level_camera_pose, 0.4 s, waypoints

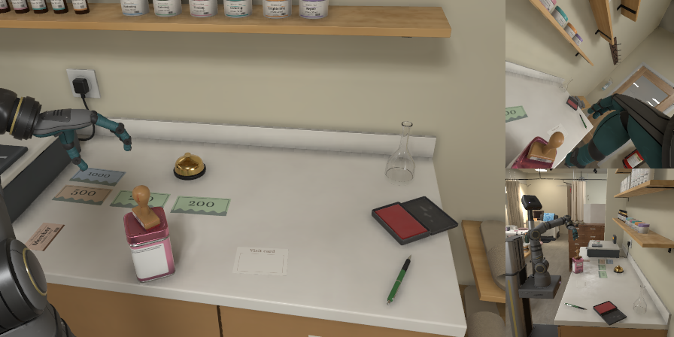R -262 401 672, 37 92 14, 91 -39 17, 70, tips 12 -2 104, 18 81 106, 3 81 105. Camera 674, -2 55 84, 100 4 0
R435600418537592514591461517070t500500500i500500500m500500500

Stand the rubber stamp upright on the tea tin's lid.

done
